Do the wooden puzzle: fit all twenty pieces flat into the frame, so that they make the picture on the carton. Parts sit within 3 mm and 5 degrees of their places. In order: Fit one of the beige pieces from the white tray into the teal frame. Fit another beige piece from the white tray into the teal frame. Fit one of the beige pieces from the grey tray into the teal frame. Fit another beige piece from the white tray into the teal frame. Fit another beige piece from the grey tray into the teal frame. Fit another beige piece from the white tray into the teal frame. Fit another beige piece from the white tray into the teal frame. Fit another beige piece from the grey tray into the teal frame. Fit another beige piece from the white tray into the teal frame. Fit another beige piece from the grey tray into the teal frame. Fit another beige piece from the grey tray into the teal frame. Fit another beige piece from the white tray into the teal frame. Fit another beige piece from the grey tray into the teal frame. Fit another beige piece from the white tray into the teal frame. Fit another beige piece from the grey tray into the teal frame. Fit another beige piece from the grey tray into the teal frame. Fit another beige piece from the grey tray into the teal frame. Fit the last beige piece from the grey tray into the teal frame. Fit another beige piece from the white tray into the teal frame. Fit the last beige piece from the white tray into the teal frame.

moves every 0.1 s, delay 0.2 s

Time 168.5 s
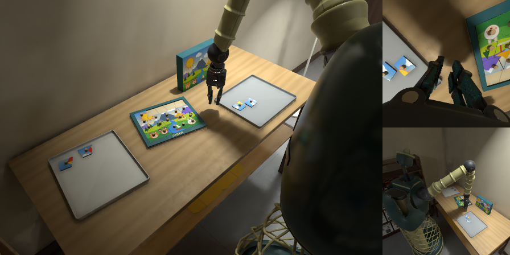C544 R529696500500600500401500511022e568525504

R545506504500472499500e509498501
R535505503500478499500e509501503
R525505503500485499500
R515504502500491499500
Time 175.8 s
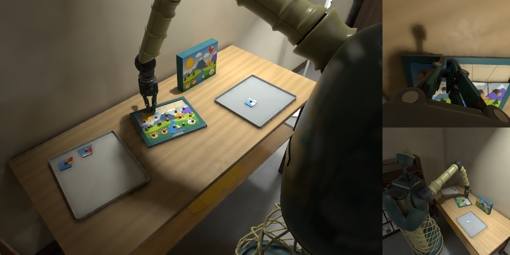C544 R452706497500600500598500522025e502544466

R502494500
R505484500
R514480501500496500500
R528485502500488500500
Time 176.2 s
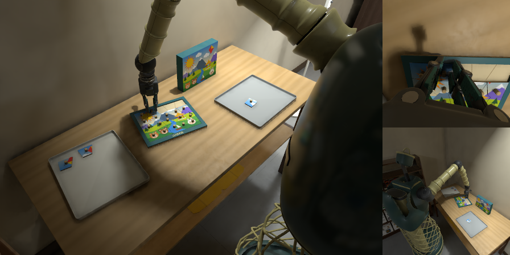C544 R453703498500600500598500522023e503541466

R542490505500480500500
R554491507499473499500
R559492507499469499500
R561493506500468500500
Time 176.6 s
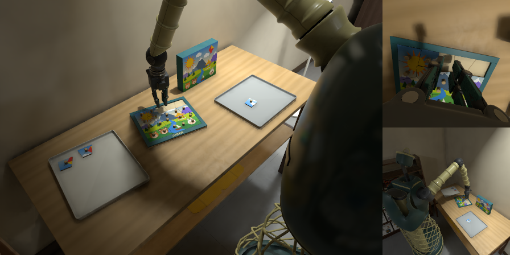C544 R470698500500600500588500548023e515532474

R561494505500468500500
R561495506500469499500
R561497507500469499500
R560498507500469499500
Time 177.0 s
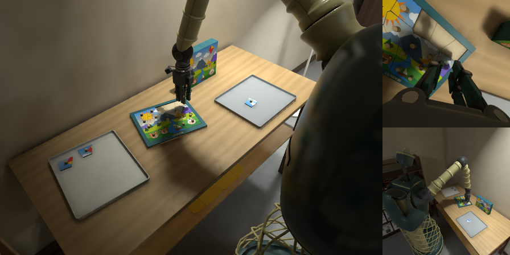C544 R496695503499600500555500584023e533524485

R560499507500469499500e539493520
R561500506500468499500e539494519
R562502506500468499500e536496516
R561503507501469500500e533497514
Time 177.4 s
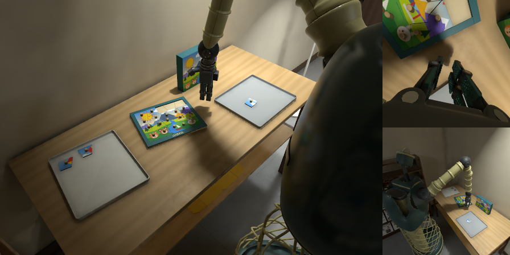C544 R523695506500600500510500600023e550521494

R560504507501469500500e531499513
R561505506500469499500e527501511
R557507506500471499500e520503509
R549507506500474499500e513504507
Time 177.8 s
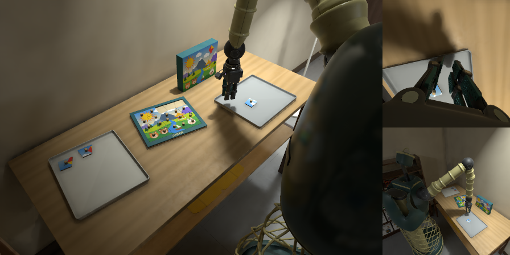C544 R549697509499600500463500593023e565520500

R538506504501479499500
R527505502501485499500
R516503501500491499500e492504500
R508502501e493503500
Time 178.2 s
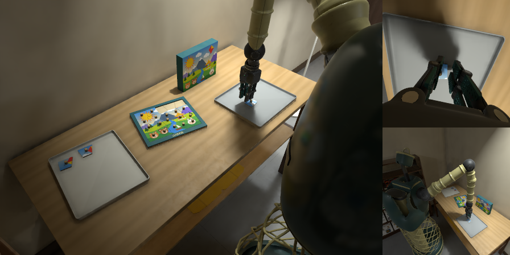C544 R567700511500600500435500576023e568522503

R505501501500499500500e493502499
Re496501499
Re499500500
Re500500500
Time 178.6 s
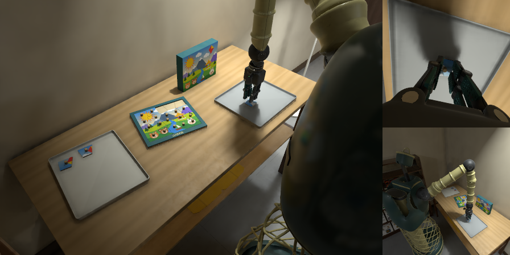C544 R569701512500600500432500574023e566523502

Re499500500
Re500500500
Re500500500
R500502499 B500500500
R500507499
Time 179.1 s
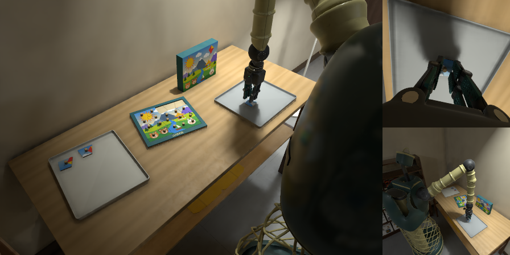C544 R569701512500600500432500574023e565523502

R499512500
R500513500
R501510499
R500506499
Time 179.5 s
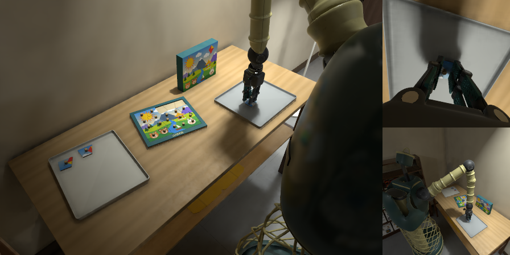C544 R569705512500600500432500574023e556529502

hold
hold
hold
hold
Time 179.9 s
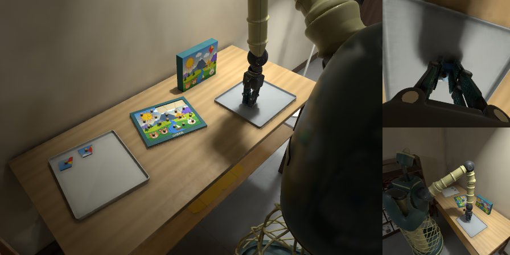C544 R569707512500600500432500574023e553531502

R500500499500500500477
hold
hold
hold
R499493500e499494496
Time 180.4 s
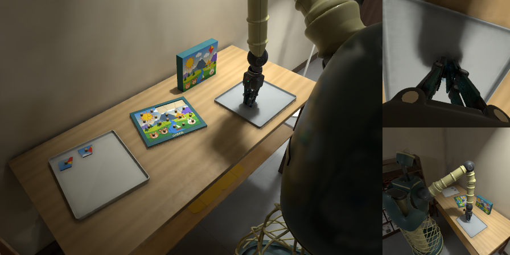C544 R569707512500600500432500574011e552531502

R496482499e511481493
R493476499e537472498
R487482498501505500500e562479510
R481491497500509500500e570492517
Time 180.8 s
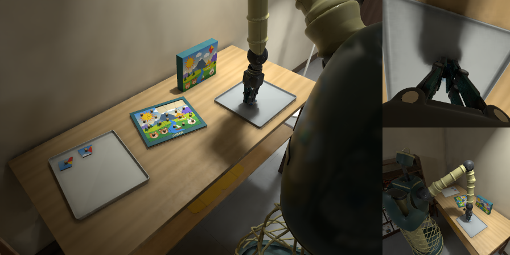C544 R568702512500600500432500574010e559524500

R477495498500510500500e547500513
R467494497500515499500
R450492496500524500500
R440491492500530500500
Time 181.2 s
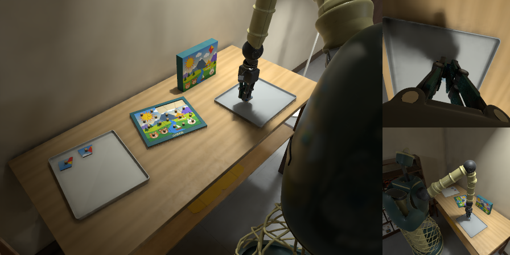C544 R559698511500600500443500582010e578521505

R438491491500532500500e473503494
R437493492500532500500e471505494
R437496494500532501500e469507494
R438499496500532501500e466508492
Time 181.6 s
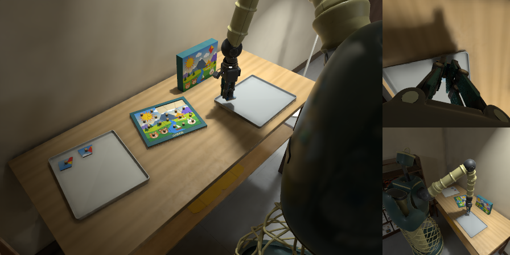C544 R534695508501600500485500599010e564522501

R438501497500532501500e462509489
R438502496500532501500e460510486
R437502495501532501500e458511484
R437503494501532501500e456513482
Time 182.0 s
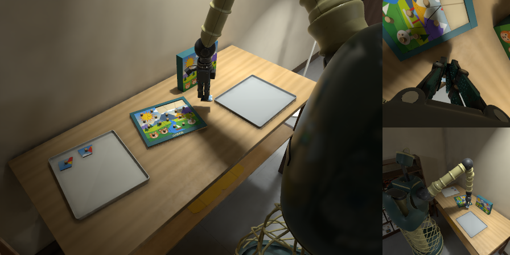C544 R507694506501600500533500594010e547526496

R438505494500531501500
R442507496500529501500
R450508497500527501500
R461507497501522501500
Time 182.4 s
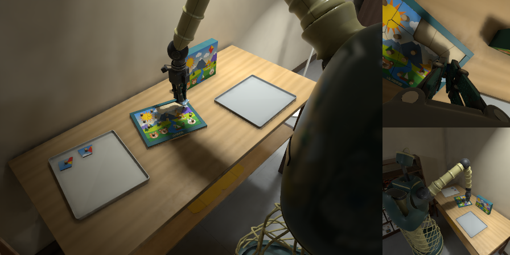C544 R479696503501600500573500568010e528532487

R473505497501515501500
R484503498500508501500
R492502500500503501500
R497502501500501500500
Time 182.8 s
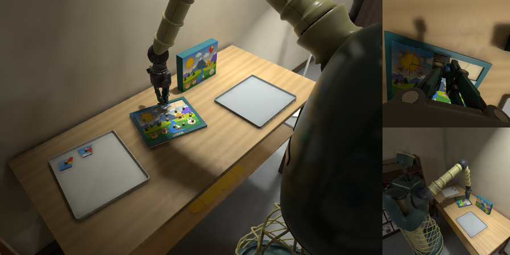C544 R464699502500600500590500545010e519537482

hold
hold
hold
hold
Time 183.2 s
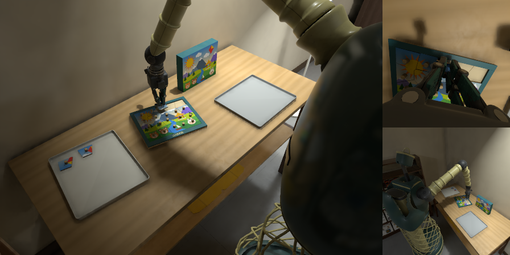C544 R462700502500600500590500543010e518538482

hold
R500505500
R500510500
R500511500
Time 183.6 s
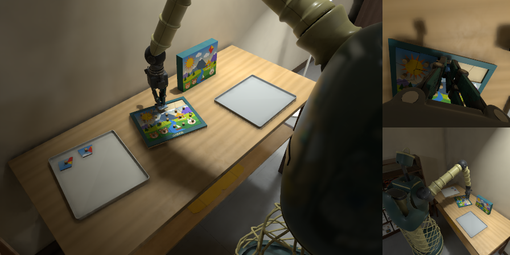C544 R462700502500600500590500543010e518538482

R500507500
R500504500
R500503499
R500503499
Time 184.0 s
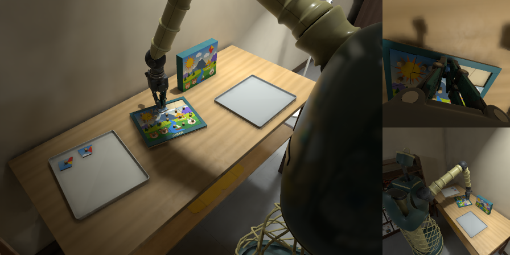C544 R462704503500600500590500543010e516542482

R500503500
hold
hold
R500500499501500500514
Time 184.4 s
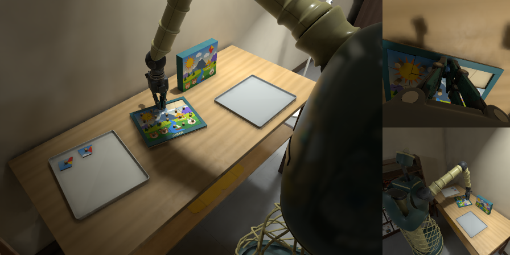C544 R462706503500600500590500543010e516543482

R500500499500500500512
hold
R500499500
R499497499
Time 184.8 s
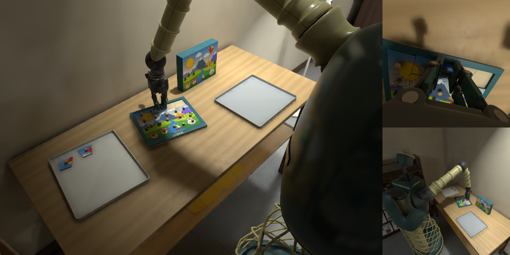C544 R462706502500600500590500543023e516543482

R497489497
R494481493501502500500e503486494
R485481484501507500500e494487485
R475486475500513500500e482491475
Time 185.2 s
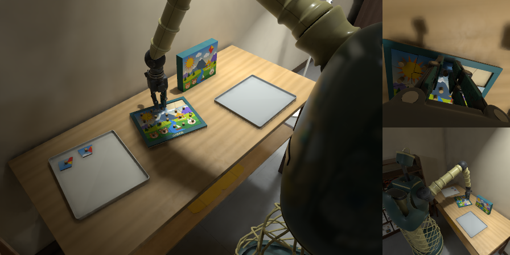C544 R461703502500600500590500543023e516541482

R464490465500519500500e472494464
R457491458500524500500
R455492456500525500500
R456493456500525500500
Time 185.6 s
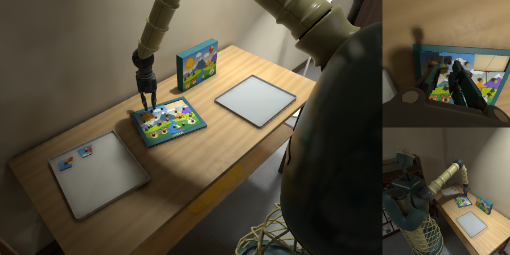C544 R446696487500600500599500516023e506536466

R456496456500525500500
R455498456500526500500
R455501455500526500500e474514454
R455503455500525501500
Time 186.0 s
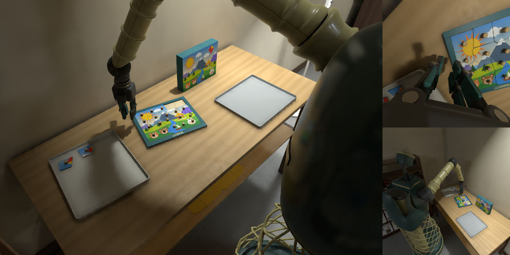C544 R427694468501600500597499477023e492539444

R455505456500525501500
R456506457500525500500
R461508461500523500500
R467508468500520501500
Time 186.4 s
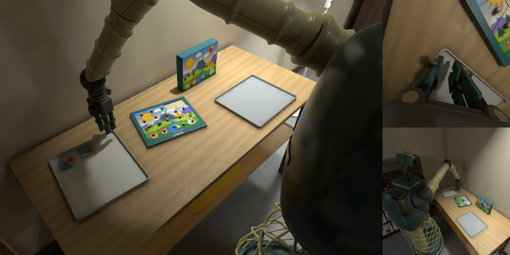C544 R408696449501600500581499442023e482548424

R477507478500514501500
R485505486500509501500
R492504492500505501500
R496503496
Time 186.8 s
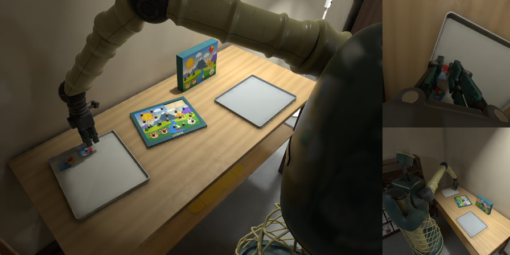C544 R396699438501600500566499425023e477557412

hold
hold
hold
R500499499
R500500499
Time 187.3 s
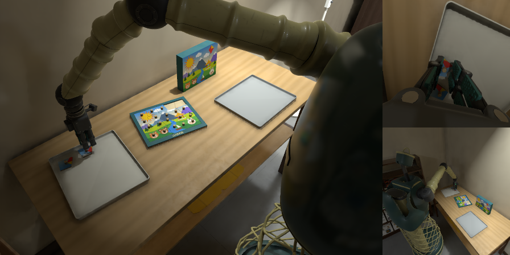C544 R395700437500600500565500424023e477558412

R500505500
R500511500
R500513500
R500512500
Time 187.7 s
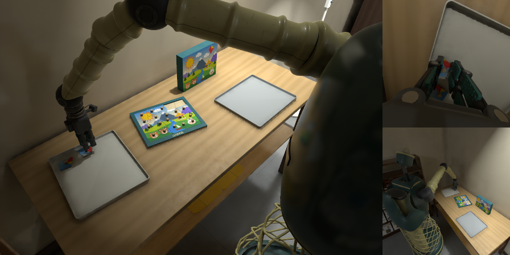C544 R395703436500600500565500424023e477560412

R501508500
R501504500
R500501500
hold
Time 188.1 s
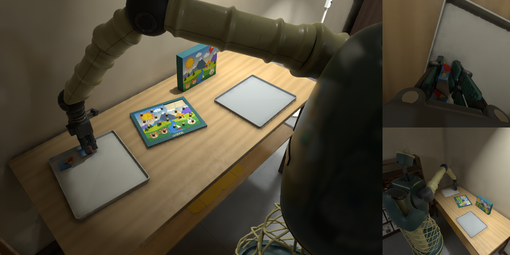C544 R395706436500600500565500424023e476563412

hold
R500499500500501500477
hold
hold
hold
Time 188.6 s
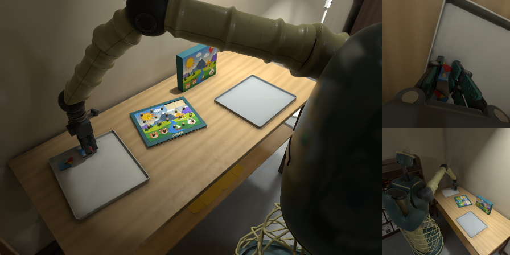C544 R395706437500600500564500423011e476563412

R500498500
R502486501
R506474504e507475503
R515476512e509473509
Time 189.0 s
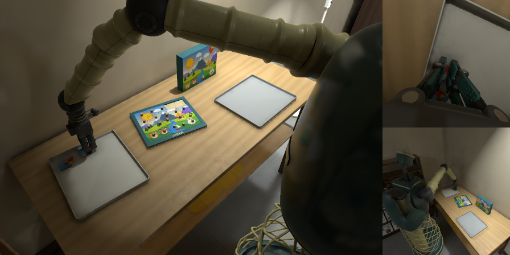C544 R395706437500600500564500423011e476563412

R525486521e509477515
R534493529500501499500e511477521
R540492534
R543492536500501500500
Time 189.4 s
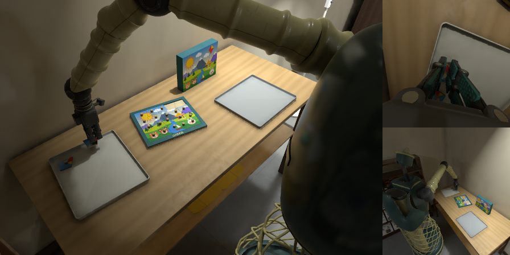C544 R405697445500600500564500423011e481550418

R543493536500502500500
R543495536
R543496536500501499500
R544497537500501499500
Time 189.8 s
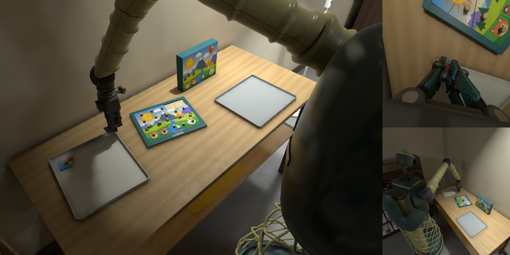C544 R424694461499600500562500422011e487539430

R544499536500502499500
R543500536
R542501536500501500500e520491534
R543503536500501500500e521493535
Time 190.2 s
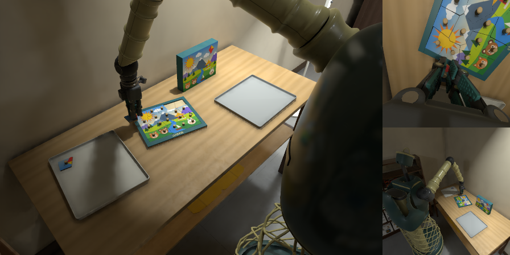C544 R443694477500600500561500421011e495533444

R543504536e521496534
R543505535501502499500e521498533
R541506535e521499532
R537507531500501500500e518501528
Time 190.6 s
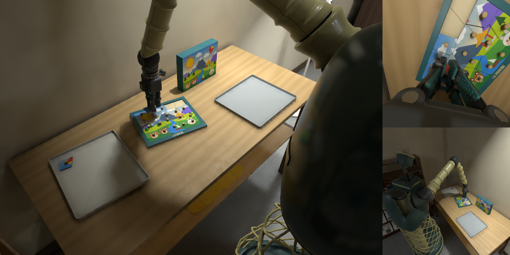C544 R462696493500600500559500419011e505531459

R531507526500501500500e516503524
R524506519
R515504512
R508502507
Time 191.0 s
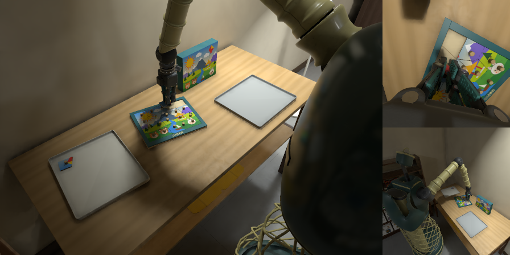C544 R475699505500600500558500419011e512532471

R504501503
hold
hold
R500500500
